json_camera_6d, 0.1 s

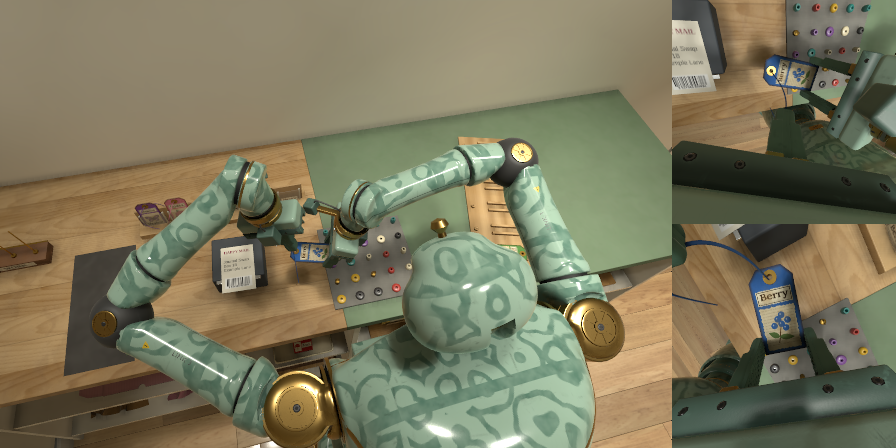R -15 61 916, -33 47 82, 5 -86 51, 49. L -89 40 823, 28 50 82, 96 -10 -26, 0. Base. Camera 964, 2 -51 -86
{"right": {"position": [-0.015, 0.061, 0.916], "rotation": [-0.943, -0.209, -0.259, 0.050, -0.858, 0.510], "gripper": 0.049}, "left": {"position": [-0.089, 0.040, 0.823], "rotation": [0.049, -0.859, 0.509, 0.959, -0.101, -0.263], "gripper": 0.000}, "base": [0.000, 0.000, 0.000]}

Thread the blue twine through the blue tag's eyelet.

{"right": {"position": [-0.015, 0.064, 0.920], "rotation": [-0.916, -0.243, -0.318, 0.050, -0.857, 0.512], "gripper": 0.040}, "left": {"position": [-0.091, 0.051, 0.850], "rotation": [0.049, -0.864, 0.501, 0.925, -0.150, -0.350], "gripper": 0.000}, "base": [0.000, 0.000, 0.000]}
